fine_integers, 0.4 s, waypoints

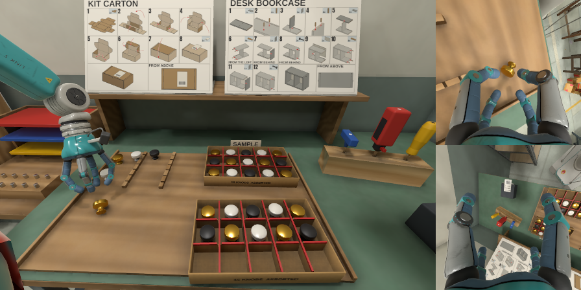R 496 -43 569, 24 -34 -91, 4 94 -34, 126, tips 0 -73 123, 72 0 123, 0 72 123, -72 0 123. L 225 507 77, -20 -42 -89, -39 -80 47, 44, tips 0 29 123, 28 0 123, 0 -28 123, -28 0 123. Base. Head 37 32. Camera 147 54 405, 68 51 -53, 60 -80 0
49565,-4291,56881,7,28472,-5117,12610,0,-7256,12322,7236,0,12328,0,7237,12328,-7237,0,12328,22530,50674,7669,25975,-6013,-1481,4375,0,2882,12348,2832,0,12309,0,-2833,12314,-2821,0,12292,0,0,0,6465,5602

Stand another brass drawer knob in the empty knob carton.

49557,-4290,56883,7,28475,-5122,12610,0,-7253,12323,7235,0,12329,0,7235,12329,-7235,0,12329,22414,50661,6159,25561,-6190,-1488,4401,0,2940,12344,2869,0,12319,0,-2816,12325,-2856,0,12302,-33,1,-1,6463,5601
